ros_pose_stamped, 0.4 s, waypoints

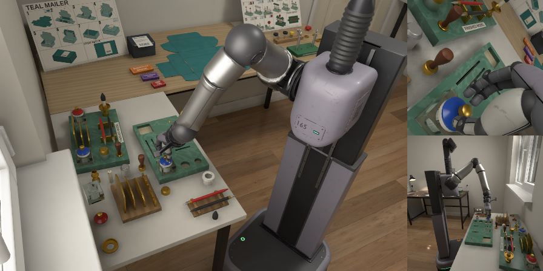R 361 -338 87, -1 -1 -100, -26 -97 1, 24, tips 12 21 104, 20 58 105, 5 58 106, -8 34 55. Base. Camera 880 254 854, -58 -49 -65, -68 73 6
pose: {position: {x: 0.3606, y: -0.3384, z: 0.0869}, orientation: {x: 0.992, y: -0.129, z: -0.003, w: 0.004}}
gripper: {position: 0.0237}
thumb: {thumb_x: 0.0124, thumb_y: 0.0214, thumb_z: 0.1044}
index: {index_x: 0.0199, index_y: 0.0577, index_z: 0.1054}
middle: {middle_x: 0.0049, middle_y: 0.0576, middle_z: 0.1055}
ring: {ring_x: -0.0084, ring_y: 0.0340, ring_z: 0.0554}
base: {forward: 0.0000, left: 0.0000, turn_left: 0.000}

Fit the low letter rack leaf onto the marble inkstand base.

pose: {position: {x: 0.3600, y: -0.3386, z: 0.1253}, orientation: {x: 0.977, y: -0.212, z: -0.002, w: -0.003}}
gripper: {position: 0.0240}
thumb: {thumb_x: 0.0127, thumb_y: 0.0206, thumb_z: 0.1043}
index: {index_x: 0.0199, index_y: 0.0582, index_z: 0.1054}
middle: {middle_x: 0.0048, middle_y: 0.0584, middle_z: 0.1055}
ring: {ring_x: -0.0084, ring_y: 0.0342, ring_z: 0.0553}
base: {forward: 0.0000, left: -0.0005, turn_left: 0.001}
